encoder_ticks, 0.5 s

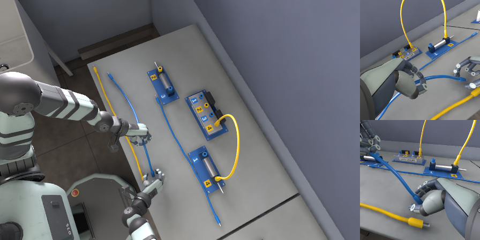R joints 111 15 36 130 -1 57 9, 421 31 29, 10 70 -70, 99 -14 0, 29, tips 12 19 104, 20 60 105, 5 60 105, -8 33 55. L joints 152 7 -8 136 -26 19 -3, 442 138 116, 0 -44 -90, -100 0 0, 0, tips 14 -30 92, 16 -44 92, 5 -38 52, -8 -36 47. Torso joints 658. Base. Camera 447 -77 1009, 17 26 -95, 91 -42 5
3311,2215,2463,3526,2040,2701,2150,29,12,19,104,20,60,105,5,60,105,-8,33,55,3783,2125,1962,3598,1748,2261,2016,0,14,-30,92,16,-44,92,5,-38,52,-8,-36,47,658,0,0,2048

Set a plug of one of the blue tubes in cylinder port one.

3314,2230,2442,3530,1980,2691,2097,29,12,19,105,20,61,105,5,60,105,-8,33,55,3783,2125,1962,3598,1748,2261,2016,0,16,-47,81,19,-30,82,5,-38,52,-8,-36,47,658,0,0,2048
